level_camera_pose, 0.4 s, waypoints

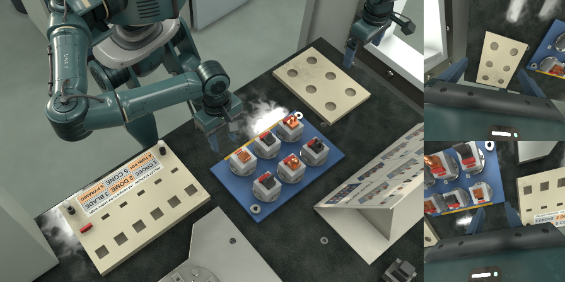R 7 938 590, 11 98 -14, -79 0 -61, 44. L 385 901 845, 0 100 0, -76 0 -65, 110. Base. Camera 1085, -2 85 53, 100 2 0
R502735397511598486421500439044 L596725461500600500424500435110 B500500500

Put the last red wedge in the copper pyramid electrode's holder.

R468736380510599486421500439044 L596725461500600501424501435110
